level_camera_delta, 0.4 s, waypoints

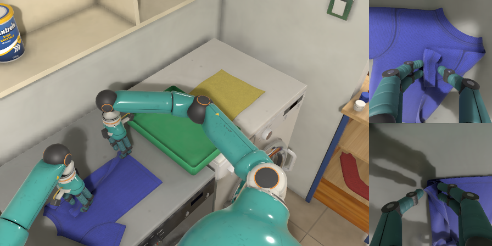R -243 973 799, 2 100 -3, 73 -4 -68, 28, tips 0 -23 146, 12 22 147, -12 22 147. L -347 975 584, 1 100 -1, -94 2 35, 28, tips 0 23 146, 12 -22 147, -12 -22 147. Base. Camera 1003, -1 72 69, 100 1 0

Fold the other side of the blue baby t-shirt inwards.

R558504454497500497500t500500500i500500500m500500500 L568503469497500497501t500500500i500500500m500501500 B500500500
